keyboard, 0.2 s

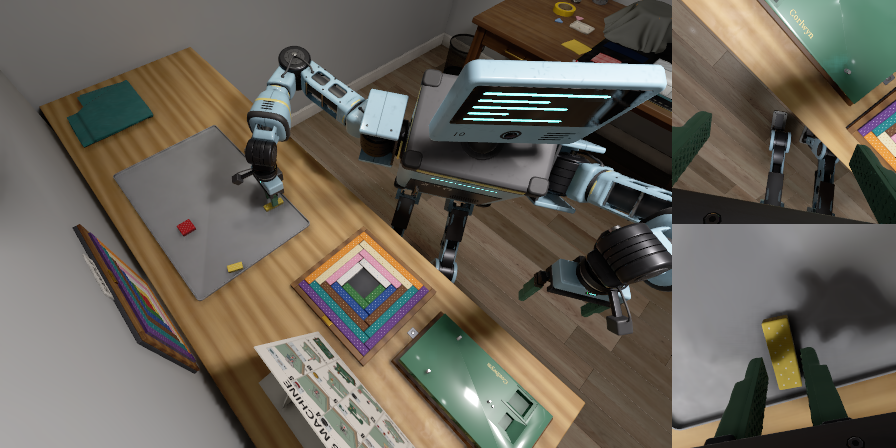R -183 905 665, 0 100 -1, -57 1 82, 28. L 451 653 236, 0 100 0, -97 0 26, 110. Base. Camera 948, 2 85 53, 100 -3 0

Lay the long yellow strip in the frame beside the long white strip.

R> d2 f12
